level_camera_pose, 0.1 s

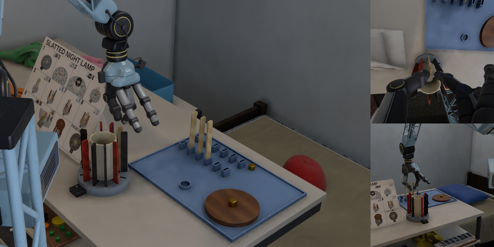R -147 846 1475, 7 99 -10, 67 -13 -73, 9, tips 0 -18 176, 30 120 161, 0 15 177, -30 119 162. Base. Camera 1053, 3 51 86, 100 -5 0
R463712619507599490567487427009t500500500i500500500m500500500r500500500 B500500500

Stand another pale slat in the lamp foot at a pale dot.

R466707620507599490567487427009i500504497r500505496
